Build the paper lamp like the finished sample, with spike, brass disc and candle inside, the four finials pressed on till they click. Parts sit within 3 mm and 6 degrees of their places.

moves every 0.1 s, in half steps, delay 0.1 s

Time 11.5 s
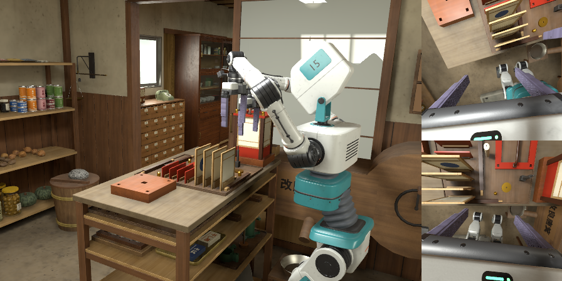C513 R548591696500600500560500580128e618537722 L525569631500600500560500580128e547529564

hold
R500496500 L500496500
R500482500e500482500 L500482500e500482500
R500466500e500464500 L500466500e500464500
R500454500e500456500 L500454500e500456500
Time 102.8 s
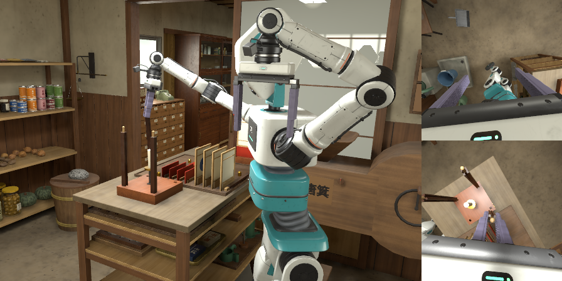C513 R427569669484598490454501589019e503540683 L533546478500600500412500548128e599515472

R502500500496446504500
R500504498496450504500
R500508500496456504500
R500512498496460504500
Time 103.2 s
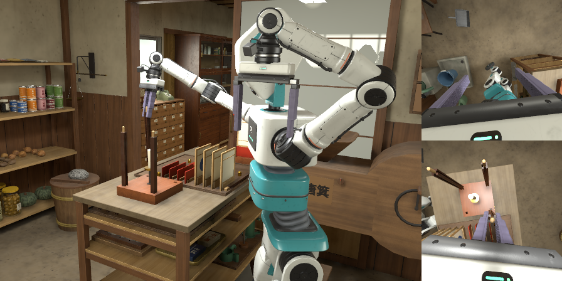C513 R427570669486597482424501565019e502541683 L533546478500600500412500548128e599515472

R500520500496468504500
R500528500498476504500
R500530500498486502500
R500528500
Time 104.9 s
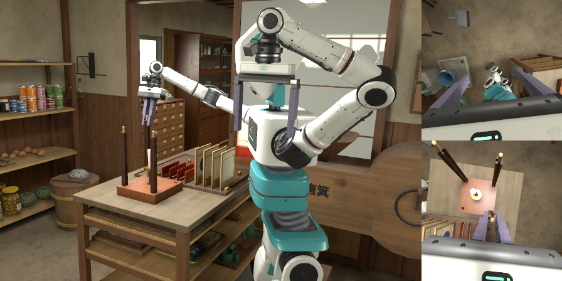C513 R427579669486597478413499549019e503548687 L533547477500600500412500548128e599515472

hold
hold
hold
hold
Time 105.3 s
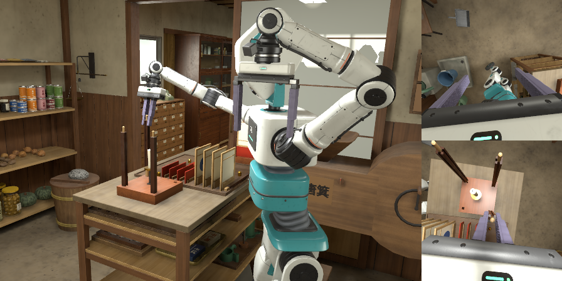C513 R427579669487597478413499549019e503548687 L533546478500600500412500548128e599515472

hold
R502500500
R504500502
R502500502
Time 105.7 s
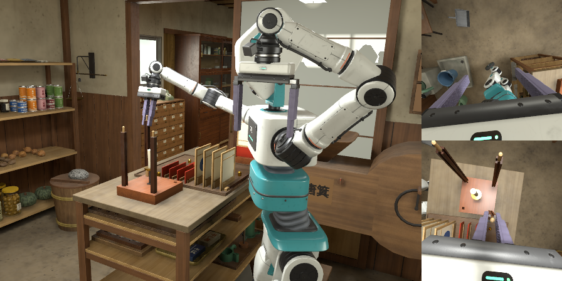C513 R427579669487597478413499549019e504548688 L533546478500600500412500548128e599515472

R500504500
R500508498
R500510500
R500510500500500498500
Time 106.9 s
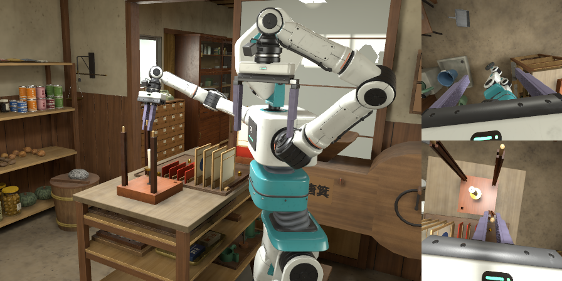C513 R427586669487597478413500549019e504551690 L533546478500600500412500548128e599515472

R500510500
hold
hold
R502500500500500498515
R502502500500500500500
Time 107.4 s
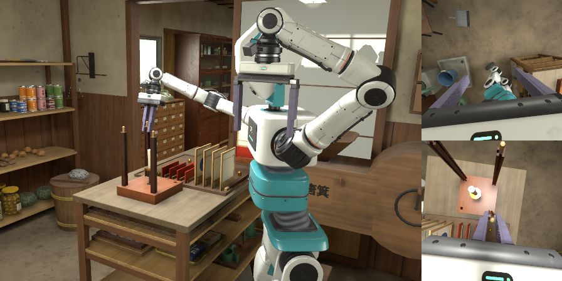C513 R427587669487597478413500549019e504552690 L533546478500600500412500548128e599515472

hold
hold
R498500500
R500484504
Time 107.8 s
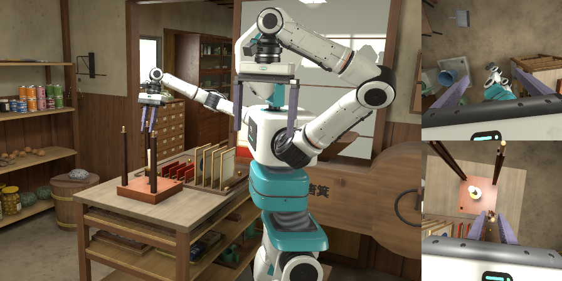C513 R427587669487597478413500549034e505552690 L533546478500600500412500548128e599515472

R507462509
R518450520504500498500
R532448535508500495500
R547478547513500493500
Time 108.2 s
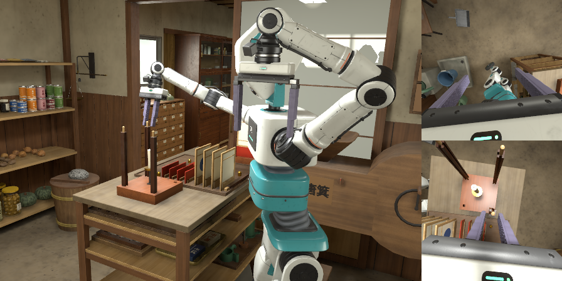C513 R431577673489597480413500549034e505547689 L533547478500600500412500548128e599515472

R560522556519500490500e538500540
R564556556523500488500e549510549
R564570552523498486486e547522545
R561576546521498486500
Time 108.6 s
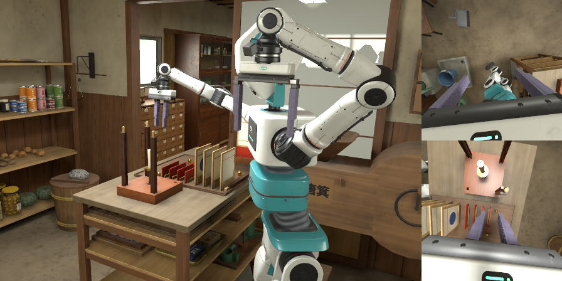C513 R445587685497600496413499549034e515550699 L533546478500600500412500548128e599515472

R559580546521500488500
R557582544519500488500
R553584543517498488500
R544584536515498490500
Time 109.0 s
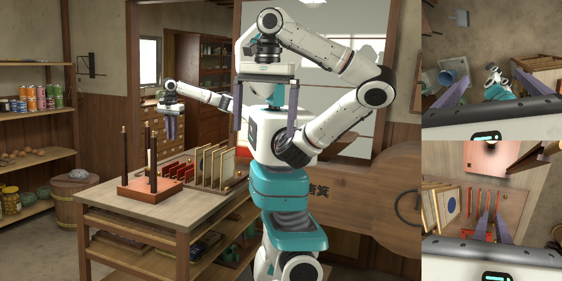C513 R457605695506599511412500548020e523557706 L533546478500600500412500548128e599515472

R535584529513500493500
R526578519509500493500
R517572512506500495500
R509558507e511510505
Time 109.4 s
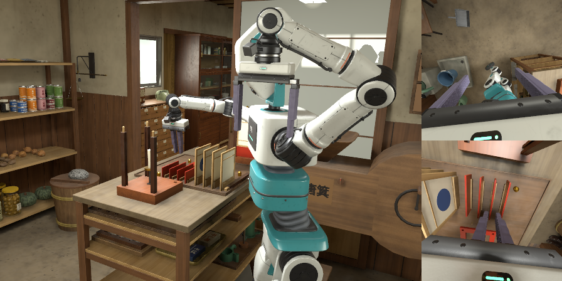C513 R463622700510598519412500548020e528563709 L533546478500600500412500548128e599515472

R504546502e502506502
R500528500500500500500e500504500
hold
hold
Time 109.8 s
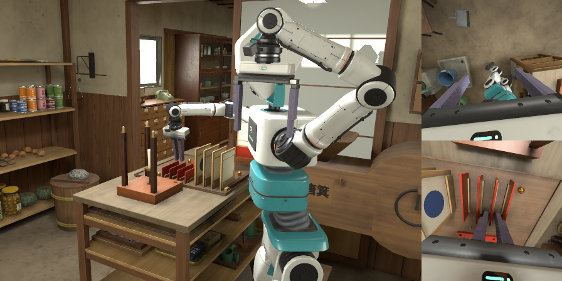C513 R464629700511598519412500548020e528564709 L533546478500600500412500548128e599515472

hold
R500502500
R500514500
R500528500
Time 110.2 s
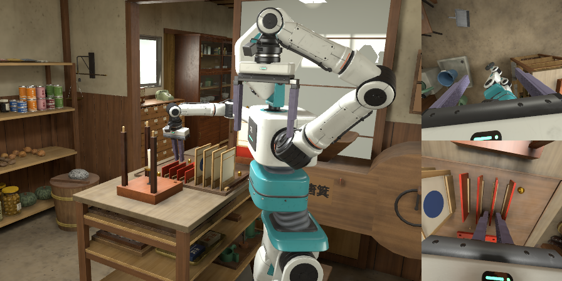C513 R464630700511598519412500548020e528564709 L533546478500600500412500548128e599515472

R500532500
R500530500
R498524500
R500518500500500500480
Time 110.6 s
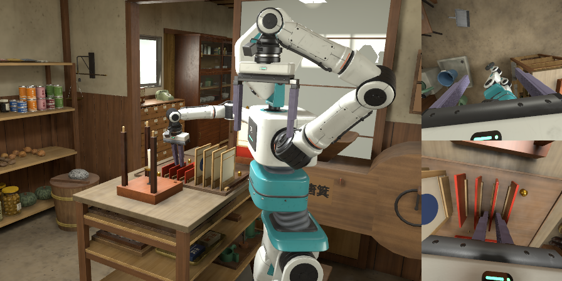C513 R463636700511598519412500548020e528566709 L533546478500600500412500548128e599515472

R500510500
hold
hold
hold
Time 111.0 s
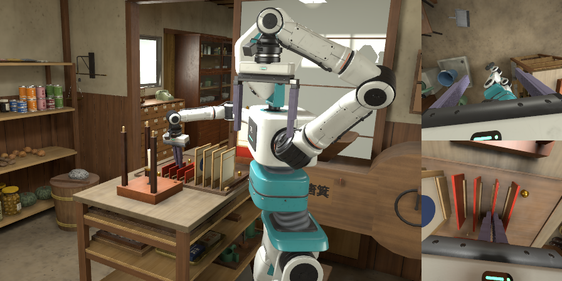C513 R463638700511598519412500548005e528566709 L533546478500600500412500548128e599515472

hold
R500496500
R500480500
R500462498500498500500
R503442486500492500500
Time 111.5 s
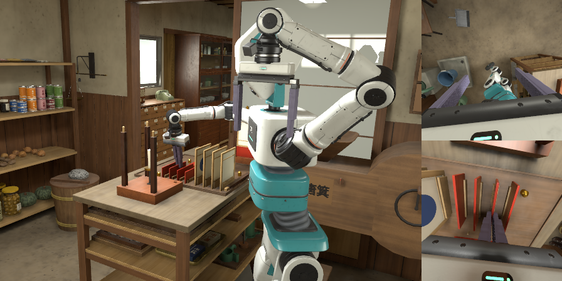C513 R463635700511598519412500548005e528565709 L533546478500600500412500548128e599515472

R503426470498484500500
R503414447496472500500
R503410429494462499500e487468491
R502408421496458498500
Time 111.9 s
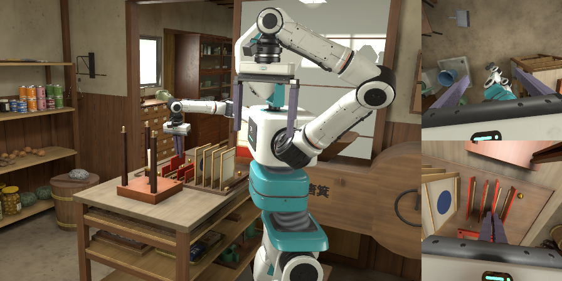C513 R464618692507598518406500533005e527560709 L533546478500600500412500548128e599515472

R498408418496456500500
R491412414496452500500
R487412415496452500500e464442467
R483412415496452500500e472416461
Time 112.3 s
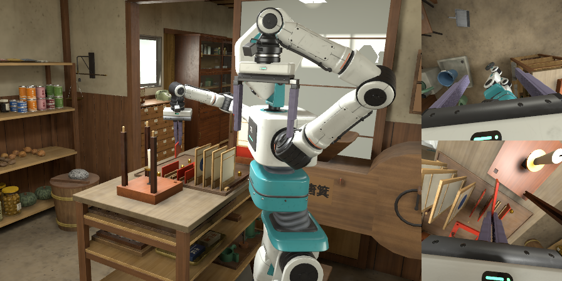C513 R463598673500599517400501498005e520551703 L533546478500600500412500548128e599515472

R475412416498452500500e477406452
R460414422498454502500e474410438
R442418428498454502500e473418428
R433420433500454502500e466436423
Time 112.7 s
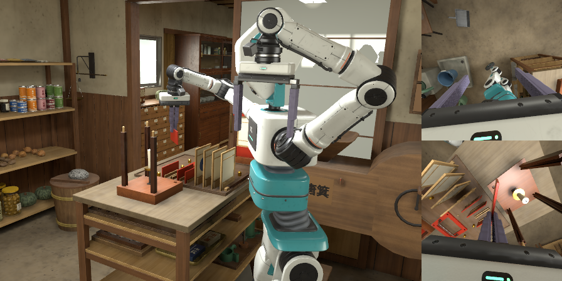C513 R456579656494599515407500463005e514531690 L533547478500600500412500548128e599515472

R429422433502454504500e457454418
R425426433503454506500e455466412
R421432434503456506500e458474402
R421446438502458504500e459482396
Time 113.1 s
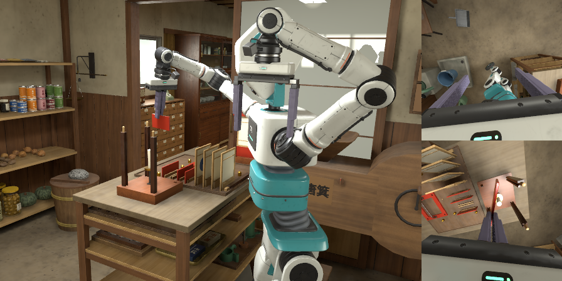C513 R440562641488598513425499433005e504523669 L533546478500600500412500548128e599515472

R424462444504460504500e463492393
R431492453505466506500
R444522464505472506500
R466542481502484504500
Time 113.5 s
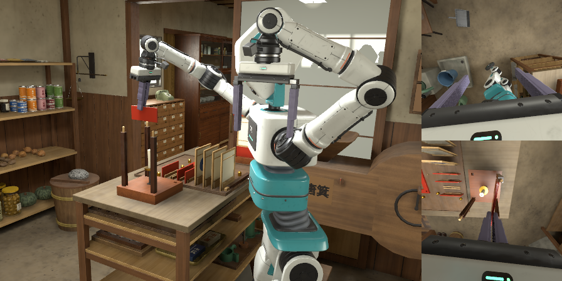C513 R425557629483598511447500415005e497524650 L533547477500600500412500548128e599515472

R487550495
R496544502
R500532500
R502518498
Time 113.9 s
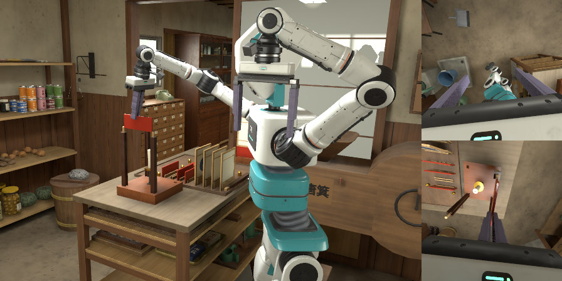C513 R422566627481597511451500413005e496527655 L533546478500600500412500548128e599515472

hold
hold
hold
hold
hold
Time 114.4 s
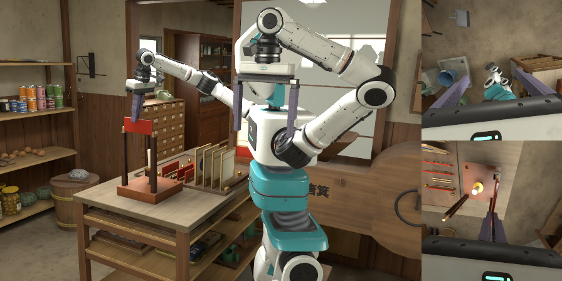C513 R422568627481598511451500413005e496528656 L533546478500600500412500548128e599515472

R500502502
R500506502498500500500
R498510502
R500510500
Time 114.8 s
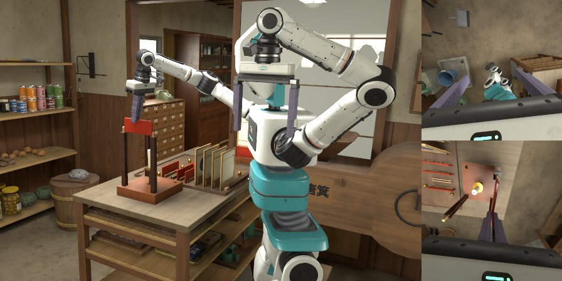C513 R422569627481598510451499413005e496528657 L533546478500600500412500548128e599515472

R500510500
R500510500
hold
R500502500
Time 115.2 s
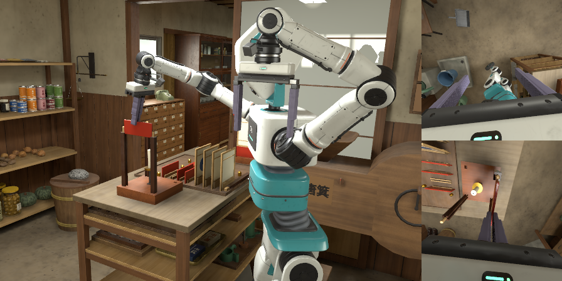C513 R422571627481598510451499413005e496529658 L533546478500600500412500548128e599515472

hold
hold
R500518500
R500536500e499508514
R500554500e500514520
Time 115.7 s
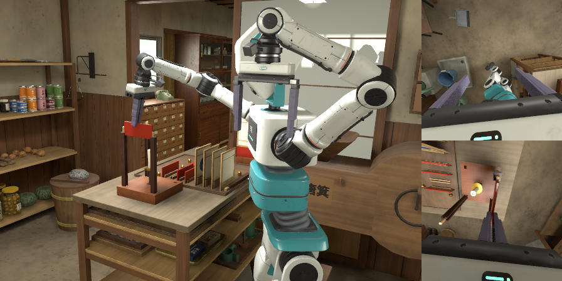C513 R422575627481598510451500413005e495530659 L533547478500600500412500548128e599515472

R500564500e496522524
R500572500e495526525
R500572500
R500572500
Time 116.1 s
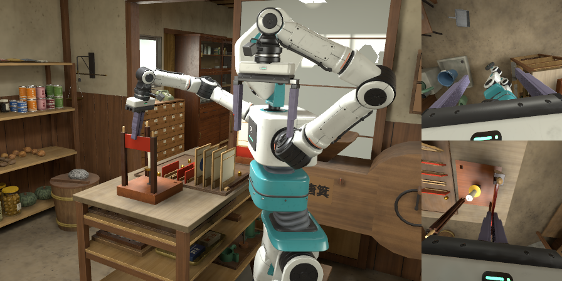C513 R422590627481598510451499413005e495535664 L533546478500600500412500548128e599515472

R500572502
R500572500
R500572500e495526513
R500572500e495524509
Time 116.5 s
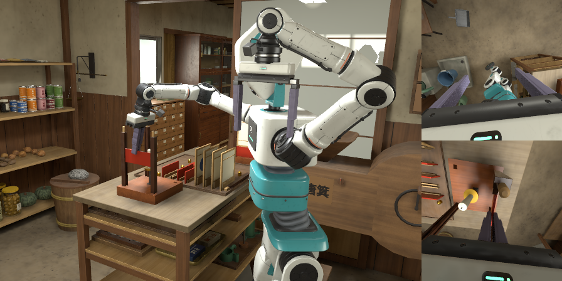C513 R422606627481598510451499413005e493542668 L533546478500600500412500548128e599515472

R500572500e495524507
R500570500
R500566500
R500556500
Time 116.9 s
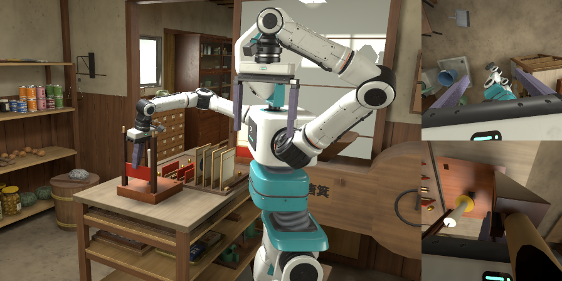C513 R422621627481598510451499413005e492548669 L533546478500600500412500548128e599515472

R500546500
R500532500
R500522500
R502512500
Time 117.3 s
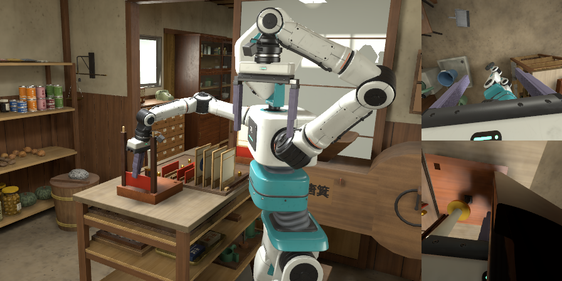C513 R422629627481598510451499413005e491552669 L533546478500600500412500548128e599515472

hold
hold
hold
R500502500500500500516
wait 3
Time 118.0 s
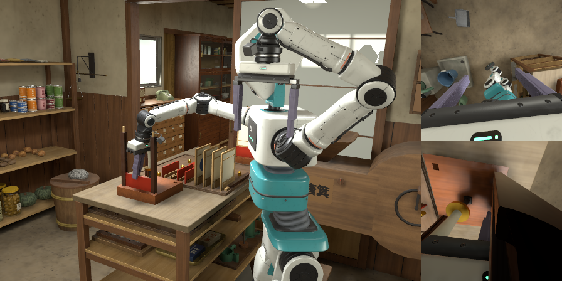C513 R422629627481598510451499413006e491552669 L533546478500600500412500548128e599515472

hold
hold
R500486500
R500462500
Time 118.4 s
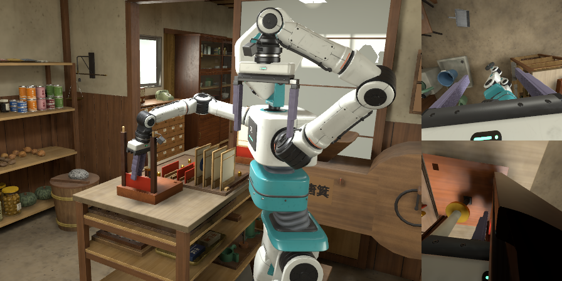C513 R422629627481598510451499413021e491552670 L533546478500600500412500548128e599515472

R498434500
R500412500e507458493
R504396504500502498500e511448491
R513386509500506498500
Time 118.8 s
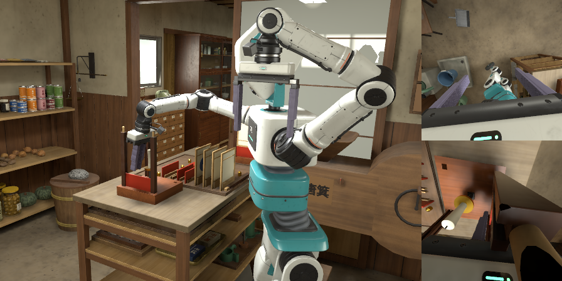C513 R422614627481598510451499413021e493543669 L533546478500600500412500548128e599515472

R531396525498516498500
R555422549496532496500
R573460567496544496500e547476562
R580496578498550496500e554492573
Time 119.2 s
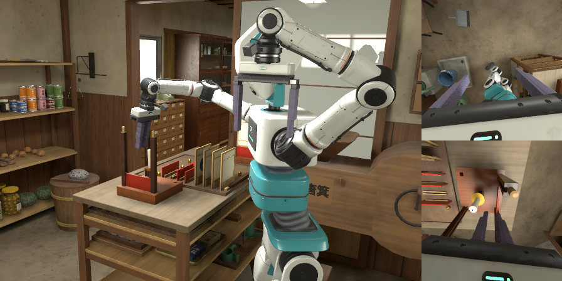C513 R431594635484598511436498423021e501536677 L533547478500600500412500548128e599515472

R581524584497552494500e554510577
R579542586497554494500e556522577
R572552589497556494500e555526569
R562556590500554496500
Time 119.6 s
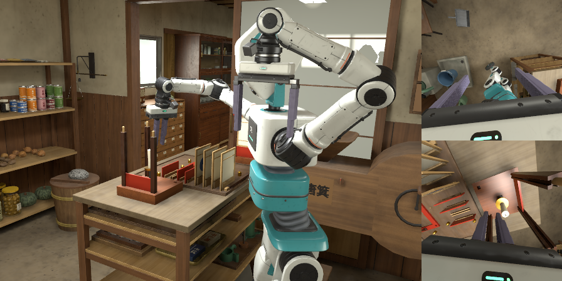C513 R448599653491599513411498454021e513540694 L533546478500600500412500548128e599515472

R546558594502554496500
R526558598502554496500
R510558599504554496500
R502556598504552498500
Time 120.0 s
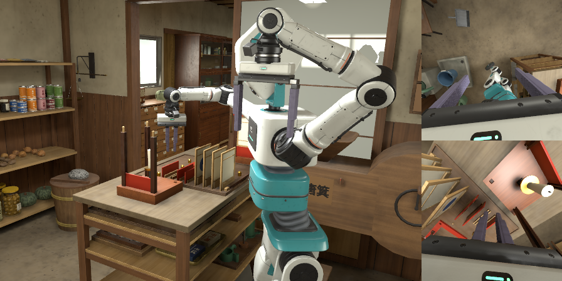C513 R456612674500599515400501494021e522548703 L533546478500600500412500548128e599515472

R498552593506548499500e509520511
R495546587506544499500e500512504
R492540575506538499500e496510500
R491534565506532499500
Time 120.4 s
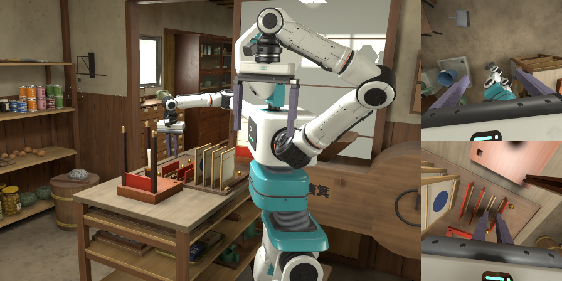C513 R456623694507598517404502529021e522552705 L533546478500600500412500548128e599515472

R489528551504526502500
R492522541504520502500
R495514527504514502500
R497506512
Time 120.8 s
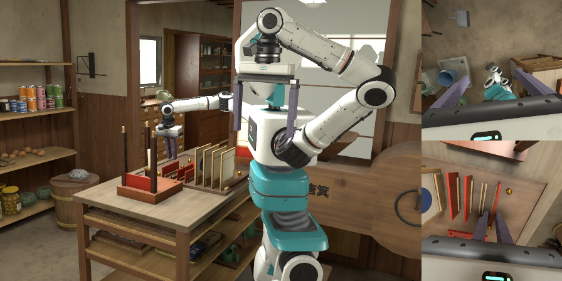C513 R454629705510598519411500546021e521554704 L533546478500600500412500548128e599515472

hold
hold
hold
R498512498
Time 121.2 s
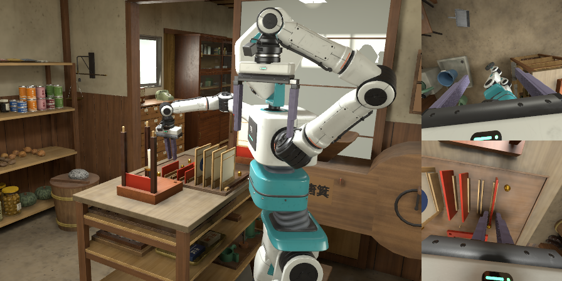C513 R454629706510598519412500548021e521554704 L533546478500600500412500548128e599515472

R498526498
R500532500
R500530500
R500526500
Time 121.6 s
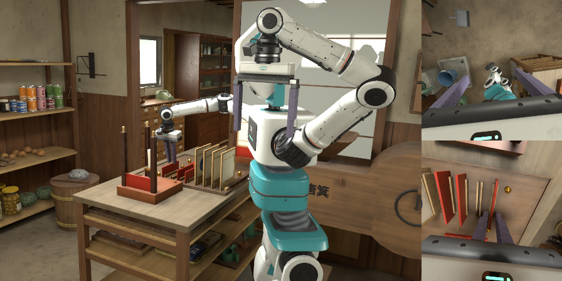C513 R454635705510598519412500548021e520556704 L533546478500600500412500548128e599515472

R500518500500500500479
hold
R500502500
hold
